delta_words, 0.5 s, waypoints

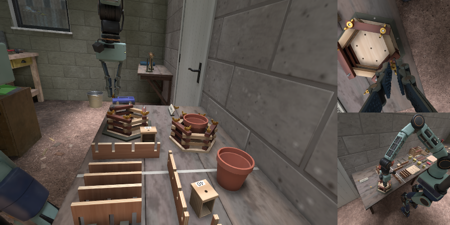R -204 194 638, 0 100 0, -100 0 -7, 11. Base. Camera 334, 3 38 92, 100 -8 0

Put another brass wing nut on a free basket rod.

R left 1 down 27 away 1 close 5 B500500500
